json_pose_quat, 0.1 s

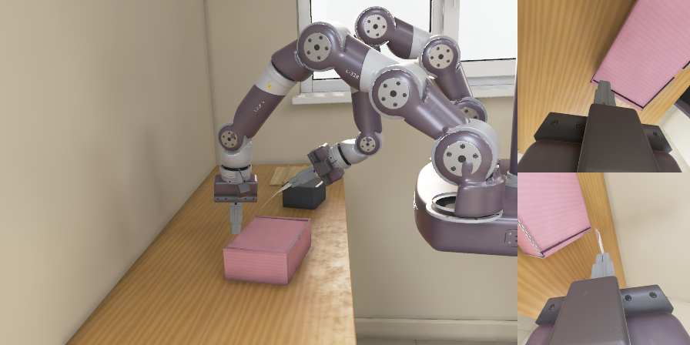R 464 -142 170, 87 -1 -49, 49 -1 87, 0. L 545 96 125, 11 -10 -99, -94 -35 -6, 0. Base. Camera 109 1171 554, 32 -91 -25, -95 -31 -6
{"right": {"position": [0.464, -0.142, 0.170], "rotation": [0.357, 0.615, 0.607, 0.355], "gripper": 0.000}, "left": {"position": [0.545, 0.096, 0.125], "rotation": [0.011, 0.817, -0.572, 0.072], "gripper": 0.000}, "base": [0.000, 0.000, 0.000]}

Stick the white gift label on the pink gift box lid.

{"right": {"position": [0.465, -0.085, 0.165], "rotation": [0.355, 0.614, 0.608, 0.358]}, "left": {"position": [0.544, 0.096, 0.125]}}
